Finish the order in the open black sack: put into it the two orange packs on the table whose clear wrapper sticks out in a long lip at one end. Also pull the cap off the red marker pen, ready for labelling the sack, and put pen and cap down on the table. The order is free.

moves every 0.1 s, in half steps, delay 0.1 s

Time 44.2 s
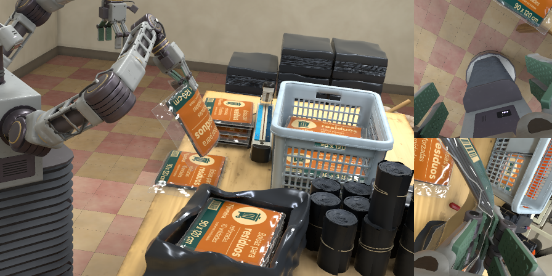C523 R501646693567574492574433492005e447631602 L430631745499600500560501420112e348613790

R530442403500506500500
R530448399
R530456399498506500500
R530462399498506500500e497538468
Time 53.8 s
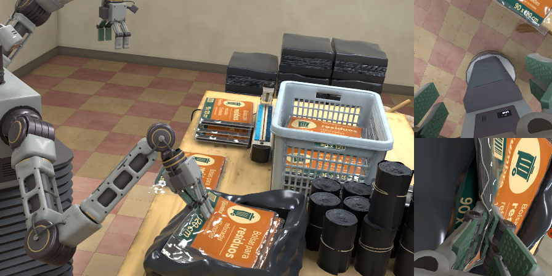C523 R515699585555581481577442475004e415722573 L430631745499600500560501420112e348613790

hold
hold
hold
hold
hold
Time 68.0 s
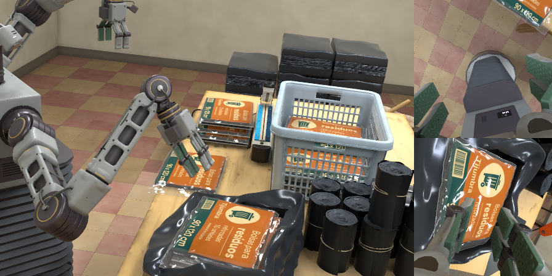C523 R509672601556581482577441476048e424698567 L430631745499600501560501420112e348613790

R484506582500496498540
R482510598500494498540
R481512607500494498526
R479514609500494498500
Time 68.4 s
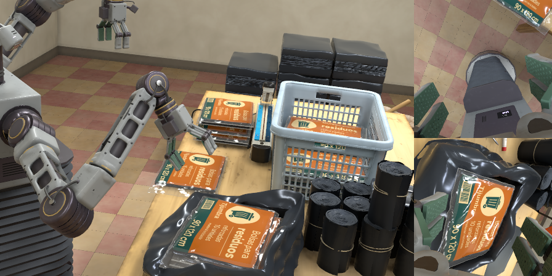C523 R506674621558580483577440479112e429694568 L430631745499600501560501420112e348613790

R477516607500494498500e528456509
R477518605500494498500
R475520607500494498500
R473522605
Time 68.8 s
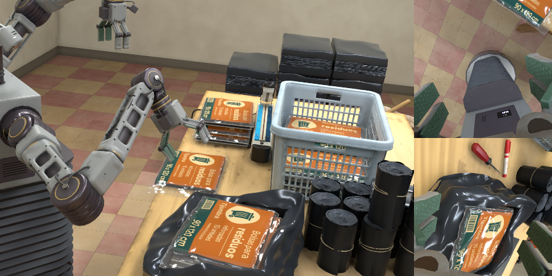C523 R502679643560579485577438482112e436684571 L430631745499600500560501420112e348613790

R471526605500496498500
R471530603500494498500
R470530601
R466534601502494500500
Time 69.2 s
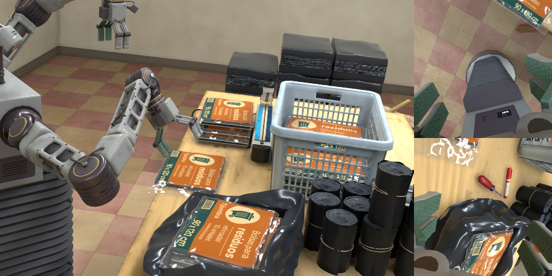C523 R496686664561578486576437485112e445673579 L430631745499600501560501420112e348613790

R464536601
R464538597502496500500
R464540597e540426571
R462544595500496500500e538428581
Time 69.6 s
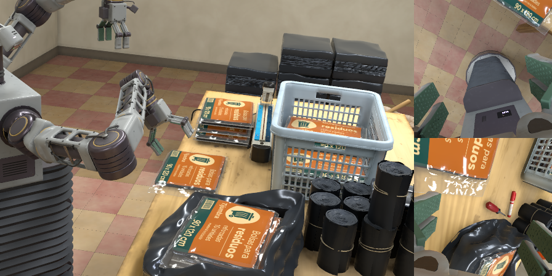C523 R490694685562578488576437486112e454659592 L430631745499600501560501420112e348613790

R462542595500496500500
R462542597
R464542597502496502500
R464544595
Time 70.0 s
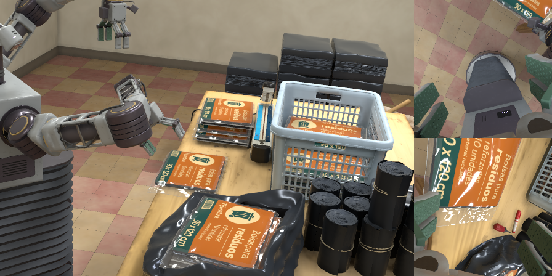C523 R482704704562578488577437488112e461646613 L430631745499600501560501420112e349613790

R466546593502496500500
R474554587502496500500e515476608
R488564572502496500500e510490594
R507572552
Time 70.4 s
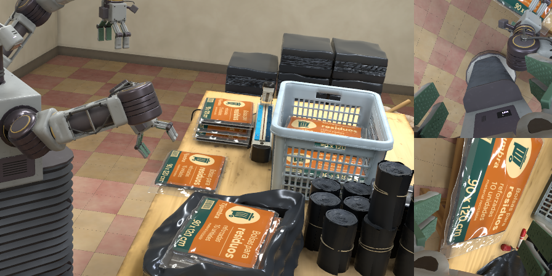C523 R478716722562578490577437489112e465641635 L430631745499600501560501420112e349613790

R521576531
R530570513
R534564503
R530552497e512532504
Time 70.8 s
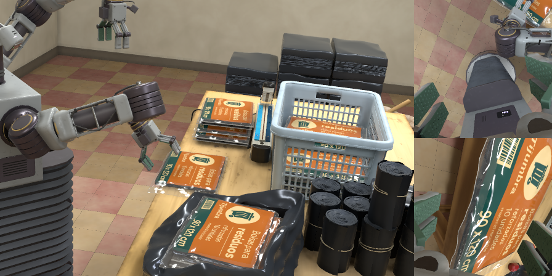C523 R483732726562578490577437489112e467646642 L430631745499600501560501420112e348613790

R520534498
R510516498
hold
hold
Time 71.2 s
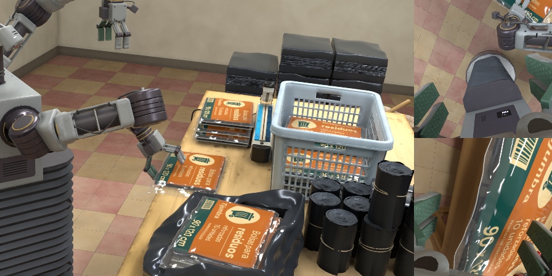C523 R486737725562578491577437489112e468649642 L430631745499600500560501420112e348613790

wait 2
R498500500
R498506500
R498510500
R498508500
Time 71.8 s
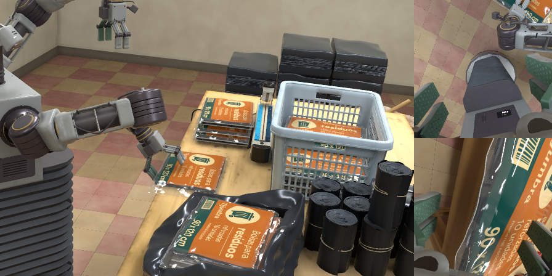C523 R486738725562578491577437489112e468649642 L430631745499600500560501420112e349613790

R498508500
R498508500
R498510500
R498510500
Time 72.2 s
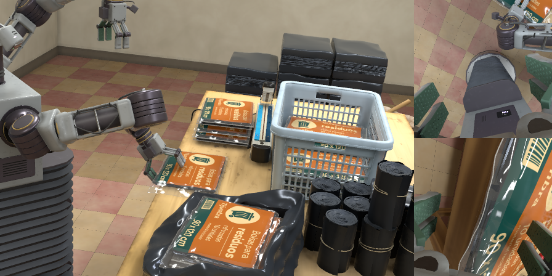C523 R486740725562578491577437489112e469650643 L430631745499600500560501420112e349613790

R496510500
R496508500
R498508500
R498510500
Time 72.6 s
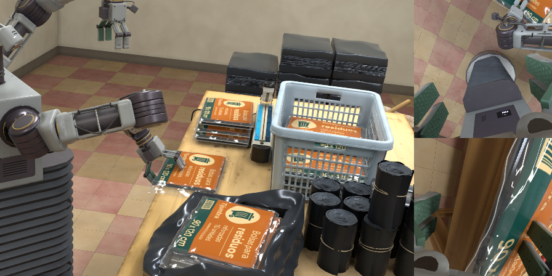C523 R486743725562578491577437489112e469651644 L430631745499600500560501420112e349613790

R498512500
R498514500
R498496500
hold
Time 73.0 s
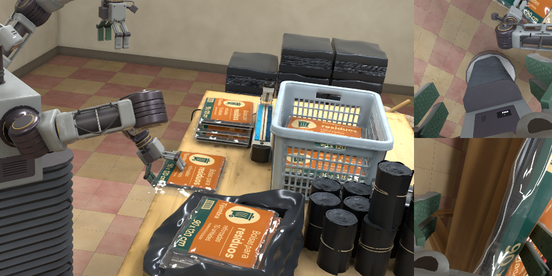C523 R486744725563577491576436489112e469651645 L430631745499600500560501420112e349613790

hold
hold
hold
hold
R492498500
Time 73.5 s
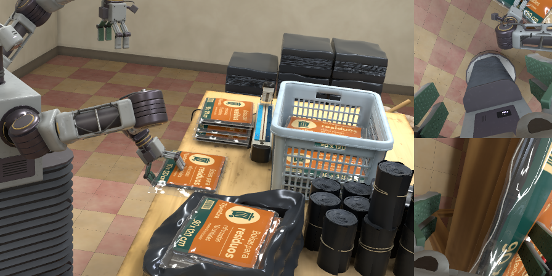C523 R486743725563577491577437489112e469651644 L430631745499600500560501420112e349613790

R484498500
R474498503500498504500
R464498505
R456498505500500504500
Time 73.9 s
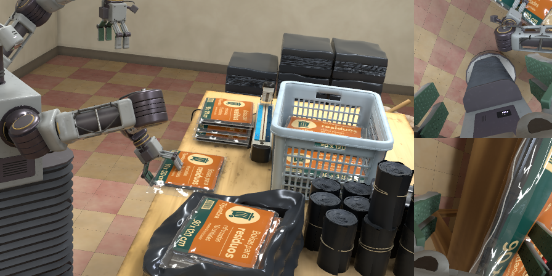C523 R482743726562578491578438490112e469650645 L430631745499600500560501420112e349613790

R452498505
R454498505500500504500
R458498505500500504500
R468498505
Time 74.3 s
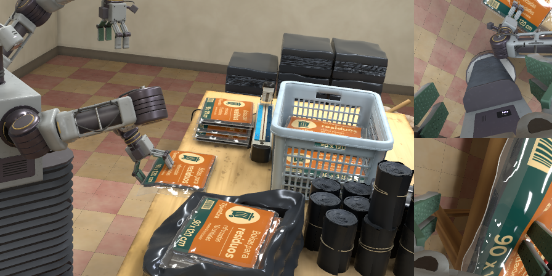C523 R474743727560579491579439489112e468649649 L430631745499600500560501420112e349613790

R478498503
R488498502500500502500
hold
hold
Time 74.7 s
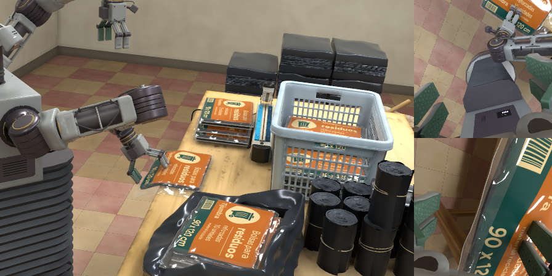C523 R471743728559580491579440489112e468649650 L430631745499600500560501420112e349613790

hold
hold
hold
R500488498500500498460
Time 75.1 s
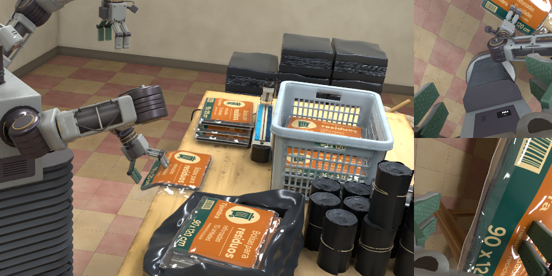C523 R471743728559580491579440489112e468649650 L430631745499600500560501420112e349613790

R504476498502500498460e498498494
R506470500502500496460e500496490
R508470500500500494460e498494496
R510472498498500492460
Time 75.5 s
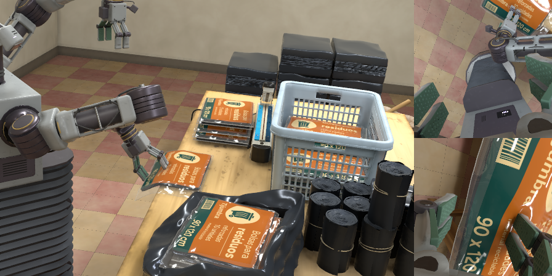C523 R473738727562578492577438489062e468647648 L430631745499600500560501420112e348613790

R510474498498500492490
R514472498500502492490
R516474498500502492490
R518476498500500494490
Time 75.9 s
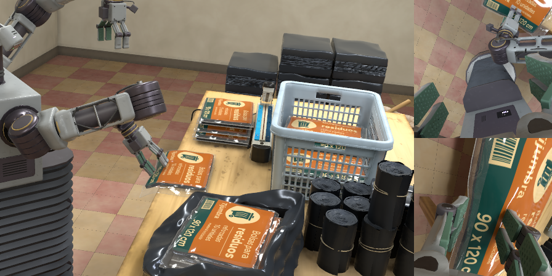C523 R475733727566575491574434489039e467645647 L430631745499600500560501420112e349613790

R516480498498500494490
R510488498500500496462
R502494500500500498500
hold
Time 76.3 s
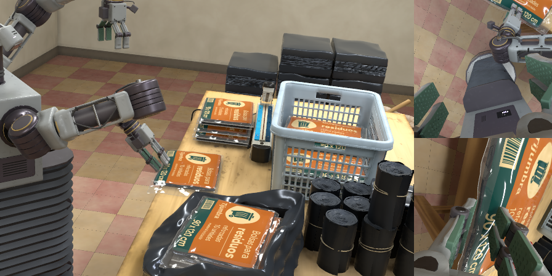C523 R477731727567573491573432489010e466644646 L430631745499600500560501420112e349613790

hold
hold
hold
hold
R510498498500498500540
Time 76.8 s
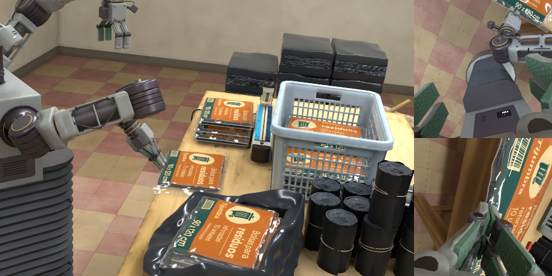C523 R477731727567573490572432489000e466644646 L430631745499600500560501420112e349613790

R524500495500496500540
R532504495500494500540
R530510495500494500540
R528514495500496500540
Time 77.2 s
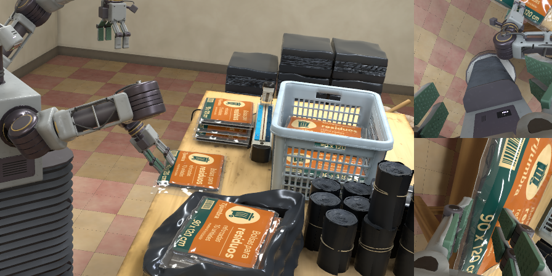C523 R483732726568573493573432492045e467645643 L430631745499600500560501420112e349613790

R530518493500498498540
R528524493500500498540
R524522497500500500535
R520518498
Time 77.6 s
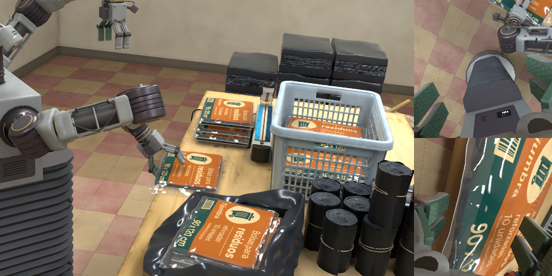C523 R489737725568573493573432492109e468647642 L430631745499600500560501420112e349613790

R516512498
R508506498
R502500498500500498500
R498498500
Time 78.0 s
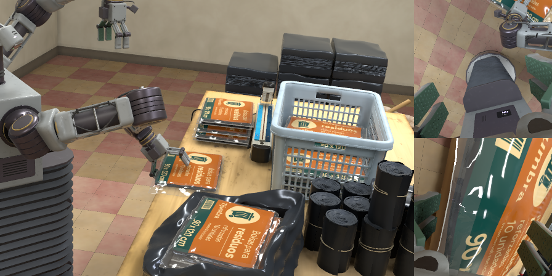C523 R492739724568573493573432493112e468648641 L430631745499600500560501420112e349613790

hold
hold
hold
R494500500
R492504500
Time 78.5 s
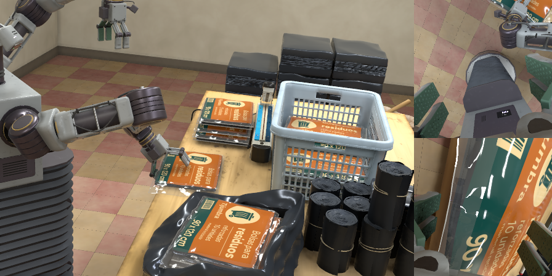C523 R491739724568573493573432493112e468648642 L430631745499600500560501420112e349613790

R490506500
R490506500
R490506502
R492508502
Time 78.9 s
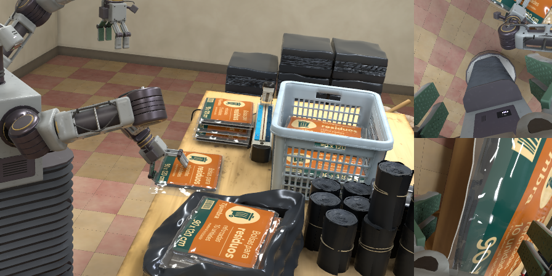C523 R490741725568573493573432493112e468649643 L430631745499600500560501420112e349613790

R496508500
R498508500
R498508500
R498508500
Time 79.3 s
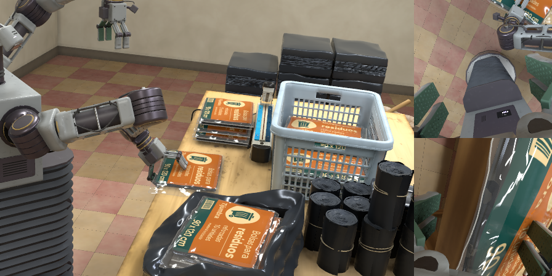C523 R489743725568573493572431493112e468649644 L430631745499600500560501420112e349613790

R498510498
R498512498
R498516500e506516502
R498496500500500500500e500502502
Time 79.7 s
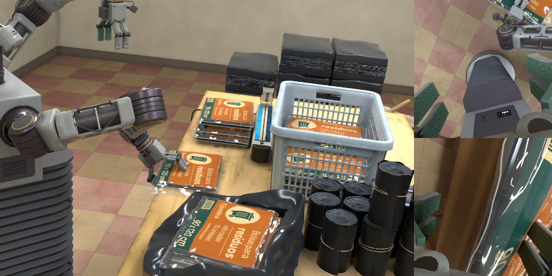C523 R490745725569572493572431493112e469651645 L430631745499600500560501420112e349613790

R498492498500500502500
hold
hold
hold
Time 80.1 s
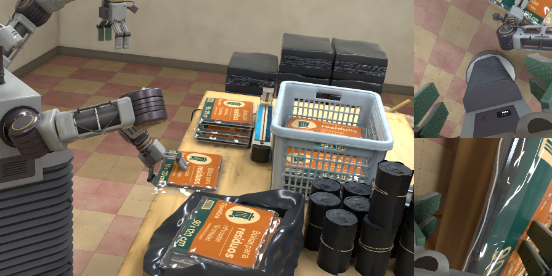C523 R490744725569572493572431493112e469650645 L430631745499600500560501420112e349613790

hold
R492500500500500504500
R486500500
R476500501500500502500
R468500503
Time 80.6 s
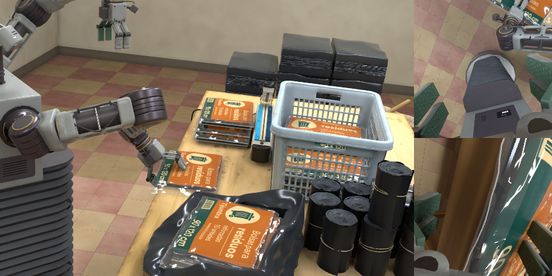C523 R488744725568573493572431492112e468649645 L430631745499600500560501420112e349613790

R464500503
R462500503
R470500503
R478500501
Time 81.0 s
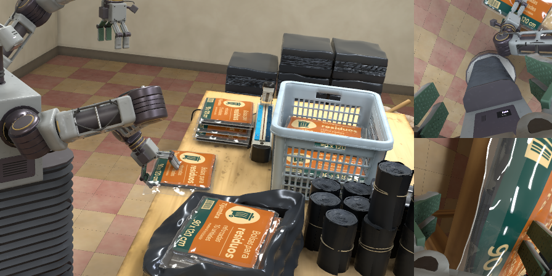C523 R481744726568573493572431492112e468649648 L430631745499600500560501420112e349613790

R486500500
hold
hold
hold
R496490500500500502460
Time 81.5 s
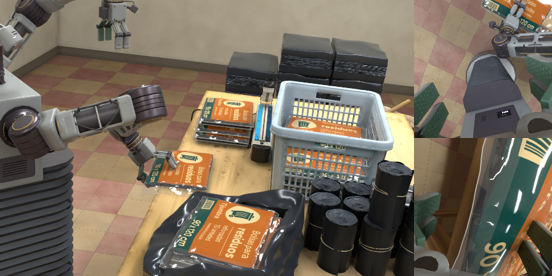C523 R480744726568573493572431492112e468649648 L430631745499600500560501420112e349613790

R498480500498500502460
R498472500498500502460
R496472500500500502460
R494476498500498502460
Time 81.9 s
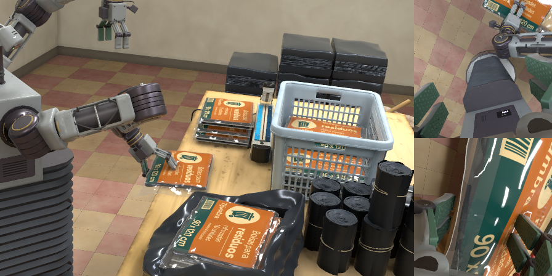C523 R481738726568573493572431492066e467646647 L430631745499600500560501420112e349613790

R492484498500498504490
R492484498498500504490
R490482500498500504490
R490476500500500502490
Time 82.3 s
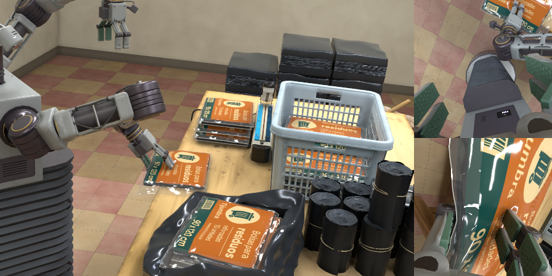C523 R480734726568573493573432493040e466644645 L430631745499600500560501420112e349613790

R492476500500500502490
R496476500500500500490
R498480500500500500490e502502494
R498488500500500500490
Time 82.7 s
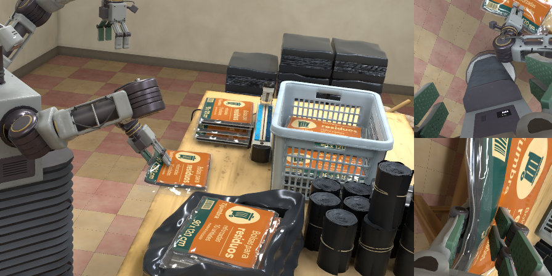C523 R479730726568573493573432493030e466643644 L430631745499600500560501420112e349613790

R500494500500500500490
R498494500500500500490
R498496500500500500490
R498496500500500500491
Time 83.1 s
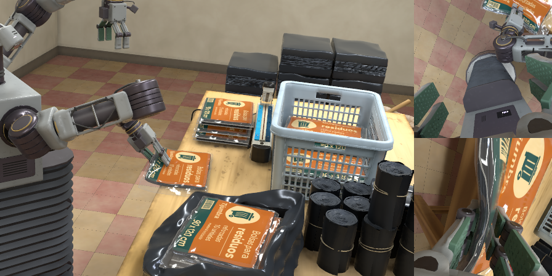C523 R479730726568573493573432493014e466643643 L430631745499600500560501420112e349613790

R498498500500500500493
R496496500500500502494
R496496500500500502495
R496496500500500500495
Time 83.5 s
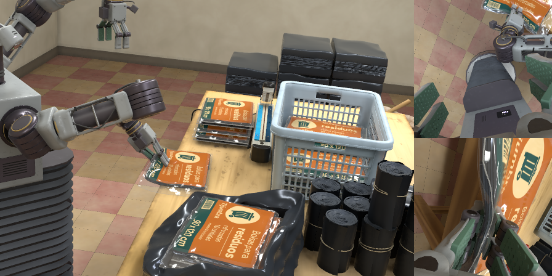C523 R479730726567574493573432493008e466643643 L430631745499600500560501420112e349613790

hold
hold
hold
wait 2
R504480500
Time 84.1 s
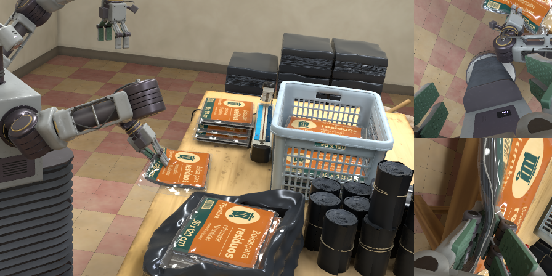C523 R479730726568573493573432493007e466643643 L430631745499600500560501420112e349613790

R510460500
R518436498
R522422497
R524414497
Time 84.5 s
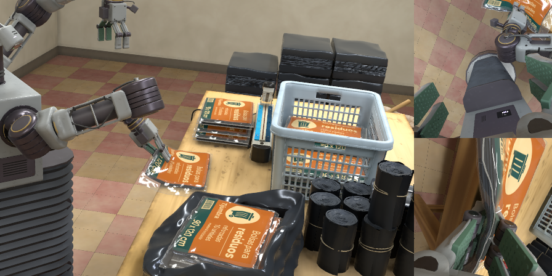C523 R482721725567573493573432493006e464639638 L430631745499600500560501420112e349613790

R526412497e489484468
R526406495e489486468
R524402489e487484468
R520398484500500500500e485482466
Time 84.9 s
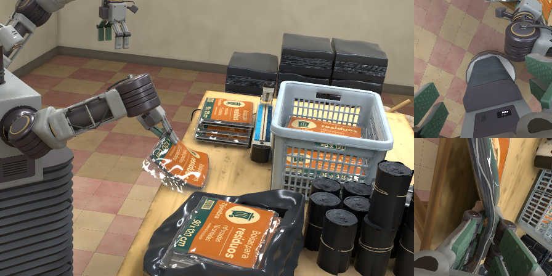C523 R488703724567574493573432493006e461635630 L430631745499600500560501420112e349613790

R518396480e483484464
R519392476
R517394472
R517390470
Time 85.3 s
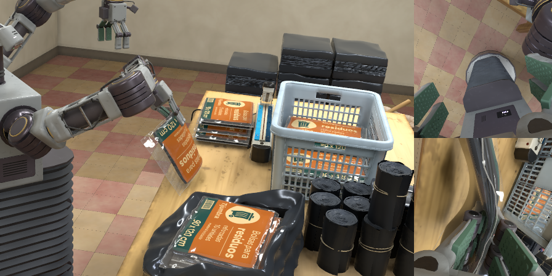C523 R493683720567574493574433493006e457632622 L430631745499600500560501420112e348613790

R515392472e485488476
R515400474
R511416478
R508434484
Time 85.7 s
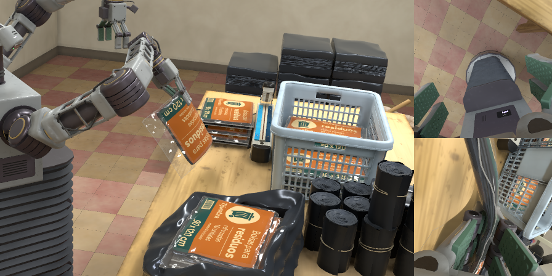C523 R497662714567574493574433493006e454629617 L430631745499600500560501420112e348613790

R504454488
R500474494
hold
hold
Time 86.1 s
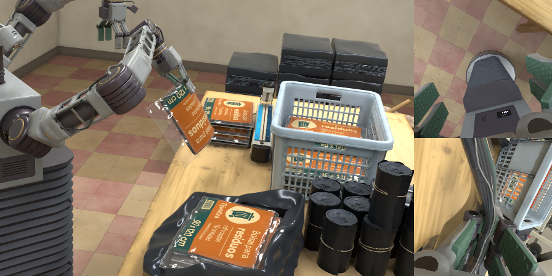C523 R498655711567574493574433493006e452628616 L430631745499600500560501420112e348613790

hold
hold
hold
R496494500500500498500
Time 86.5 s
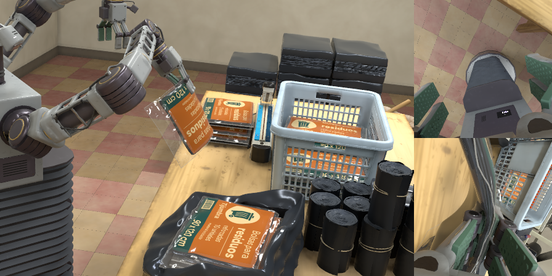C523 R498655711567574493574433493006e452628616 L430631745499600500560501420112e348613790

hold
hold
hold
hold
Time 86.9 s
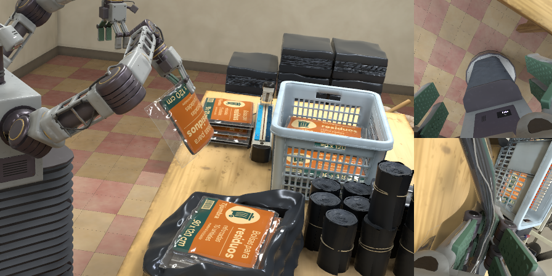C523 R498655711567574493573432493006e452628616 L430631745499600500560501420112e348613790

hold
hold
hold
hold
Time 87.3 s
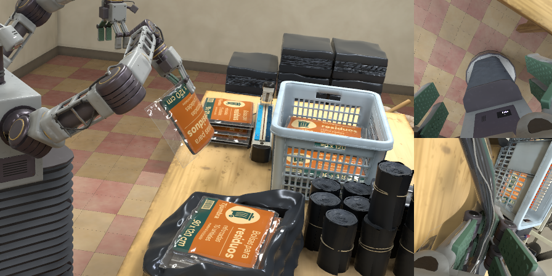C523 R498655711567574493573432493006e452628616 L430631745499600500560501420112e348613790

hold
hold
hold
hold
